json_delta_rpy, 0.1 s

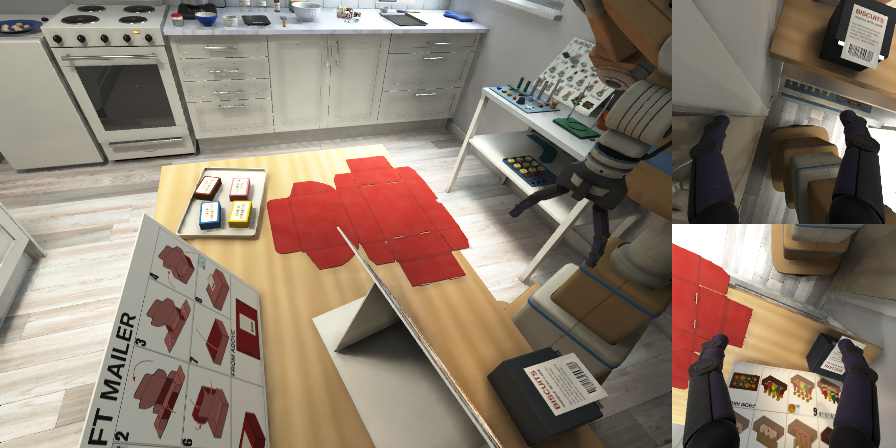R 380 -151 1066, 0 0 -100, 0 100 0, 126, tips 0 -74 146, 0 74 147. L 347 198 985, 47 -12 -88, -3 -99 12, 126, tips 0 75 146, 0 -74 147. Base. Camera 965 -72 1465, -45 -55 -70, -81 58 6

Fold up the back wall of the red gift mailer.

{"right": {"position": {"x": 0.1, "y": 0.0, "z": 0.0}}, "left": {"position": {"x": -0.2, "y": 0.1, "z": -0.3}}}
